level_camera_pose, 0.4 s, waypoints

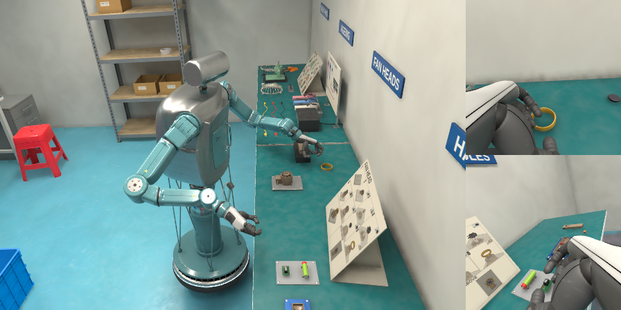R 43 898 1013, 86 50 12, 14 0 -99, 17, tips 17 24 106, 17 69 107, 7 44 74. L 362 976 1616, 15 79 -59, -97 0 -25, 22, tips 17 -21 106, 17 -73 108, 6 -43 74. Base. Camera 1045, -3 50 87, 100 7 0
R511724503586550512514500401017t500500500i500500500m500500500 L590744654515579441403500475022t500500500i500500500m500500500 B500500500

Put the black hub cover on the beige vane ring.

Lm500500499 B499512476
